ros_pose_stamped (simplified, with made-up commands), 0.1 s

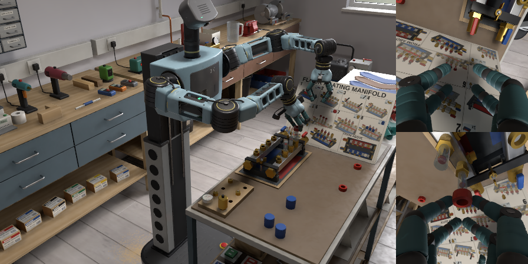R 460 191 170, 24 43 -87, -87 50 1, 23, tips 19 -19 131, 19 20 131, -19 8 128, -19 -8 128. L 463 359 230, 0 0 -100, -97 -26 0, 31, tips 19 23 131, 19 -24 131, -19 -23 131, -19 23 131. Base. Camera 996 -1211 889, -54 71 -46, 80 60 -2
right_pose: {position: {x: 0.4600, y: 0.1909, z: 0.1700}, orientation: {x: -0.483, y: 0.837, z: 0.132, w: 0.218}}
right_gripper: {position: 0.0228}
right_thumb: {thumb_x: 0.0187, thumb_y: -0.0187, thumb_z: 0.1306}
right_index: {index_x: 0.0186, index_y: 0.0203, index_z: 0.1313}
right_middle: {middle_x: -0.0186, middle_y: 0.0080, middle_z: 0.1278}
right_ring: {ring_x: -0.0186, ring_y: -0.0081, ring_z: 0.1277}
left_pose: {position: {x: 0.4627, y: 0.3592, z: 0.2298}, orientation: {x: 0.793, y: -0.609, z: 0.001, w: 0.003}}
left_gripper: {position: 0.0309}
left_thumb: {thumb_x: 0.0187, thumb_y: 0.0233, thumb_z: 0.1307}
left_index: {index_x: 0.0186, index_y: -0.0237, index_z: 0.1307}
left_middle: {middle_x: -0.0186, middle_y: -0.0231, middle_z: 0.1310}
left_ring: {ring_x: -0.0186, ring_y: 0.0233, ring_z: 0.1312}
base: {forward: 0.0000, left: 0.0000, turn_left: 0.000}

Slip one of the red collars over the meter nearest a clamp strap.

right_pose: {position: {x: 0.4601, y: 0.1902, z: 0.1662}, orientation: {x: -0.483, y: 0.837, z: 0.132, w: 0.219}}
right_gripper: {position: 0.0078}
right_thumb: {thumb_x: 0.0187, thumb_y: -0.0151, thumb_z: 0.1292}
right_index: {index_x: 0.0186, index_y: 0.0131, index_z: 0.1292}
right_middle: {middle_x: -0.0186, middle_y: 0.0124, middle_z: 0.1289}
right_ring: {ring_x: -0.0186, ring_y: -0.0115, ring_z: 0.1289}
left_pose: {position: {x: 0.4627, y: 0.3597, z: 0.2296}, orientation: {x: 0.793, y: -0.609, z: 0.001, w: 0.003}}
left_index: {index_x: 0.0186, index_y: -0.0230, index_z: 0.1306}
left_middle: {middle_x: -0.0186, middle_y: -0.0223, middle_z: 0.1304}
left_ring: {ring_x: -0.0186, ring_y: 0.0225, ring_z: 0.1308}
base: {forward: 0.0000, left: 0.0001, turn_left: 0.000}
